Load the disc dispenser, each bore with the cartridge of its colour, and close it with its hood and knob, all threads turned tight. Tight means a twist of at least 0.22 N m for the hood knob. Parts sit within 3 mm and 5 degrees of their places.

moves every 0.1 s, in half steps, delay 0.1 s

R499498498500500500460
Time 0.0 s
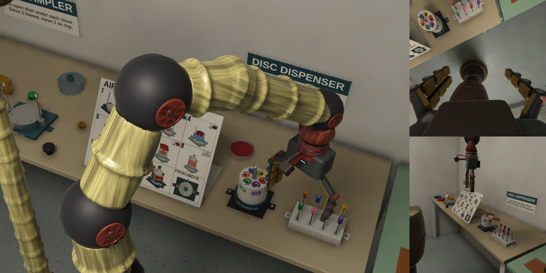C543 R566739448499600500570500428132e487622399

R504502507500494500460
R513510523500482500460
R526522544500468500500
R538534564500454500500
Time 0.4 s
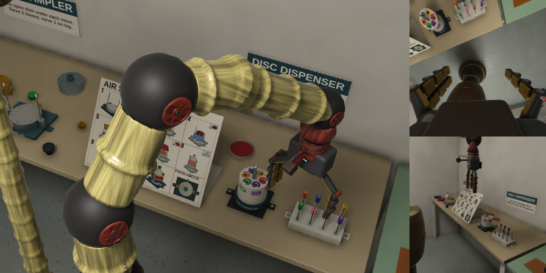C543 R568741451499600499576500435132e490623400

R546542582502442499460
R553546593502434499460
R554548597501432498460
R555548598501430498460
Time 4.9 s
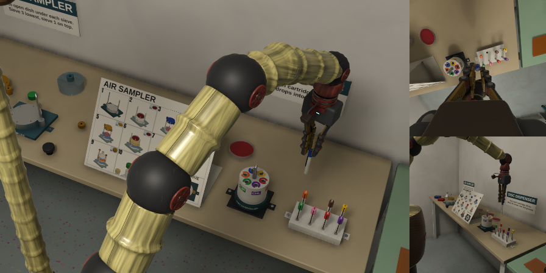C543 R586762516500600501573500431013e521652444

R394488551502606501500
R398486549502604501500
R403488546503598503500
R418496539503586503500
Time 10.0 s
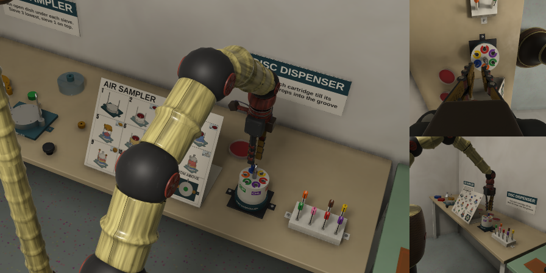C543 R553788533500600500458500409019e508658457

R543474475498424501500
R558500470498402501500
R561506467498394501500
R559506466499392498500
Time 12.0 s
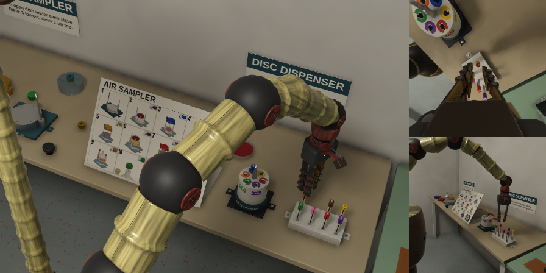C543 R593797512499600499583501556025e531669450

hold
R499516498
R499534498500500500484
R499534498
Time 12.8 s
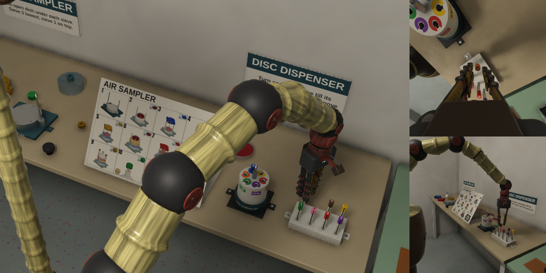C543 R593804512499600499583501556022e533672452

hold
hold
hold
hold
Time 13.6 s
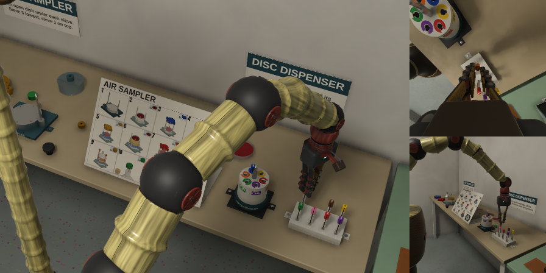C543 R593798512500600500584500555013e532669450

R499398496500536500500
R498382499500546500500
R484376503501556502500
R465386508501564502500
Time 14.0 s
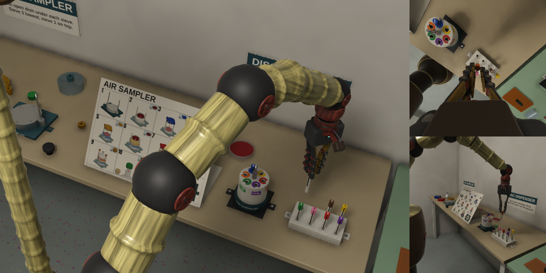C543 R593776512500600500596500528013e527659446

R431418521501570502500
R399452532501574502500
R382476538499574502500
R380482538501574502500
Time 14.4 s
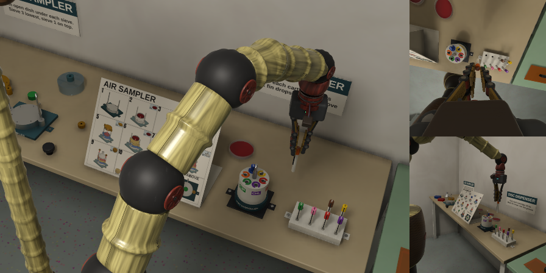C543 R577762517500600500597500478013e516649443

R384486537501572502500
R391488533503568503500
R410504527503558503500
R434524518501548502500
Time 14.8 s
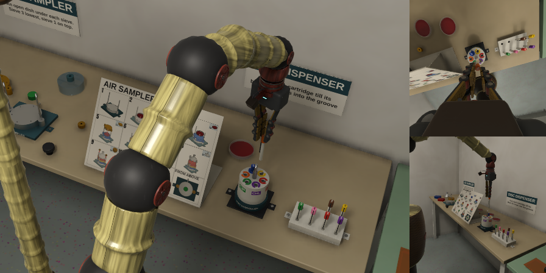C543 R553759525500600501575500433013e504644444

R465548508501532502500
R489560503501520502500
R499558498501512502500
R501548496502508499500
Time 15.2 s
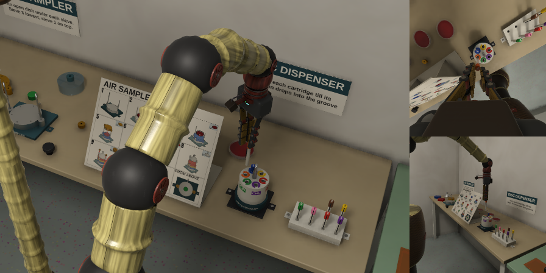C543 R547772528499600500558500418013e502648449

R499530496502504499500
R499516496
hold
hold
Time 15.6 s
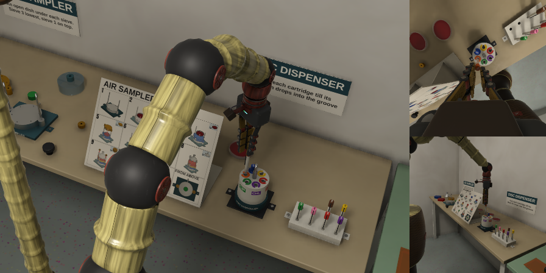C543 R547777528500600500556500417013e503649450

hold
hold
R499502496
R499506496
R499514496
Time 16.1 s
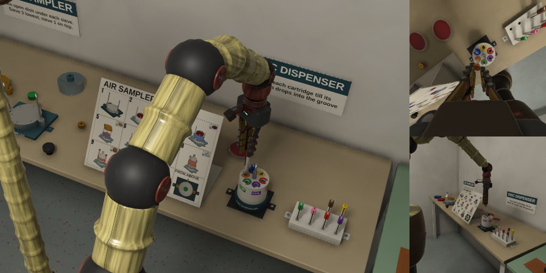C543 R547778528500600500556501417013e503650450

R499520496
R499538496
R501554498
R501564498
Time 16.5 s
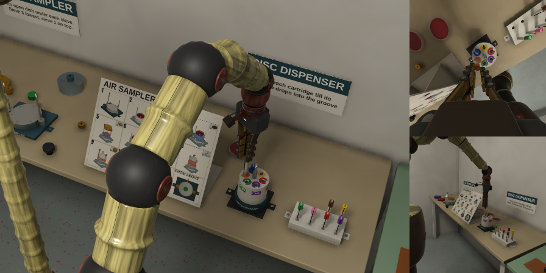C543 R546784527499600500556500417013e504652452

R502562499
R499548498
R499528496
R499510496
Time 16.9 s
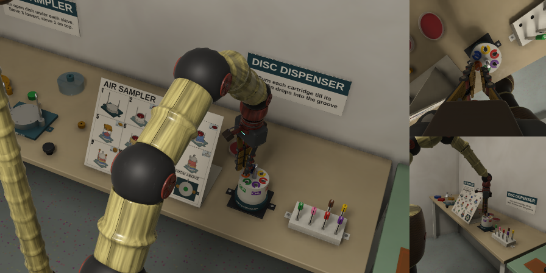C543 R547797528499600500556500417013e507659457

hold
hold
hold
R499496498500500500510
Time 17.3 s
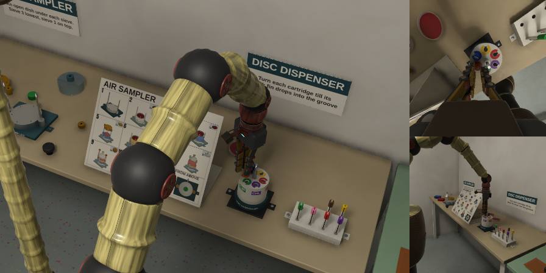C543 R547798528500600500556501417013e507659457

R499496496500500500506
hold
hold
hold
R501496498
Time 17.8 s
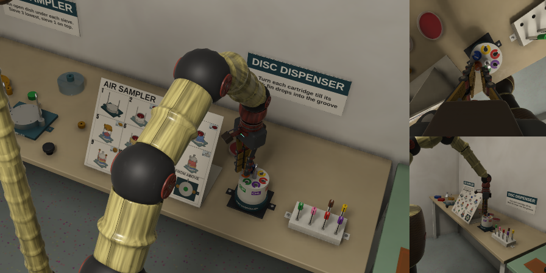C543 R547798528500600500556500417016e507659457

hold
hold
hold
hold
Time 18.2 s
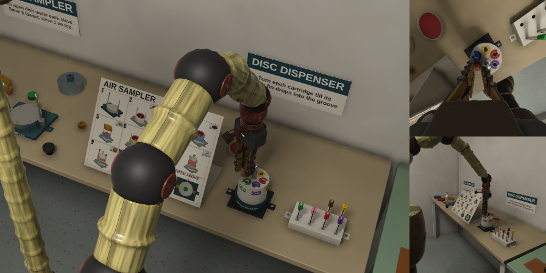C543 R547798528500600500556500417019e507660457

hold
R499472498
R499446498
R503418497500498500500
R509414489500490500500
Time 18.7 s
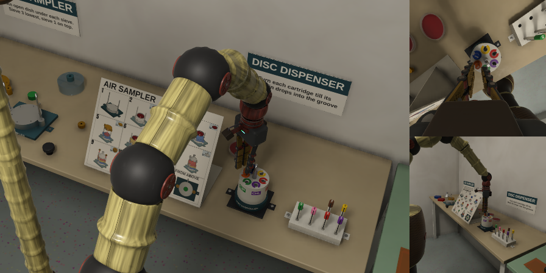C543 R547793528500600500556500417019e506657455

R532436476500466500500
R558474457498438501506
R581502444498416501500
R593510441500402500500
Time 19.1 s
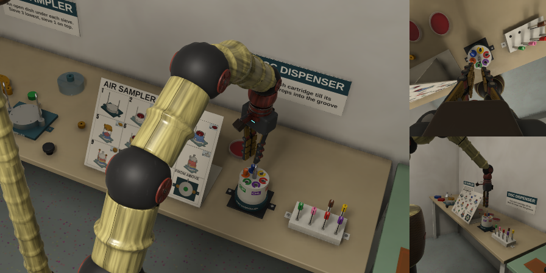C543 R553780523500600500574500433019e507651449

R596512436499396498500
R593510435499396498500
R590510438499400498500
R583512442499408498500
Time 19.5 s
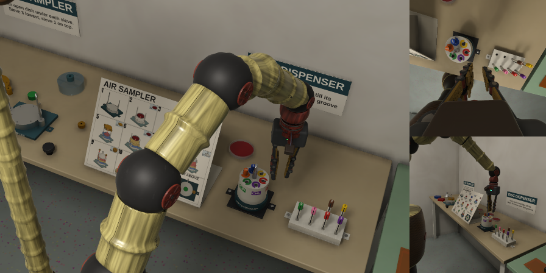C543 R572784511499600500600501499025e517653445

R567528453499426496500
R548544467499448496500
R525552480499470498500
R510548491499486498500
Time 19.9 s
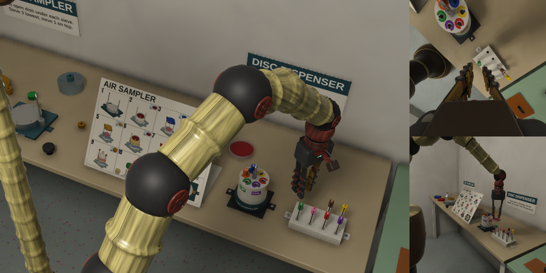C543 R587790501499600500586501551025e526658442

R501532498
R498516499
R498504499
hold
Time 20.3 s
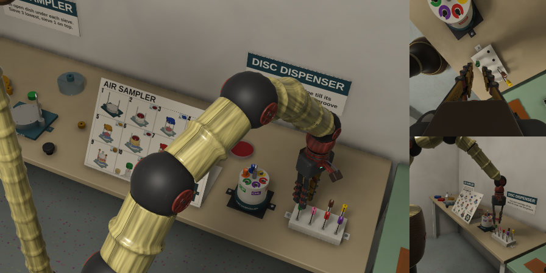C543 R588798500500600499583501556025e528662444

hold
hold
R499516498
R499534498501500502484
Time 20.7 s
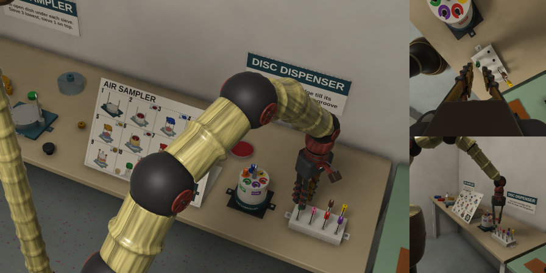C543 R588798500500600499583500556025e528662444

R499532498
R502514499
hold
hold
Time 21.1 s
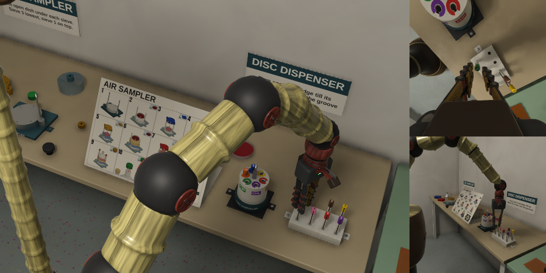C543 R588804500499600499583501556023e530666446

hold
hold
hold
hold
R499496498500500500490
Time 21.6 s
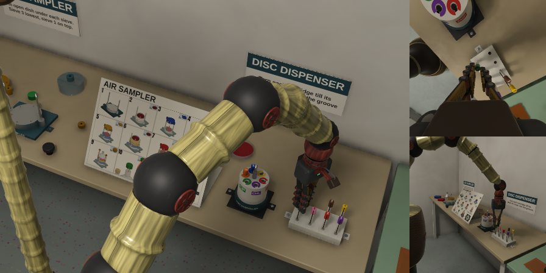C543 R588804500499600499583501556013e530666446

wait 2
R499474496
R499450496
R499424496502506499500
R499410496500512500500
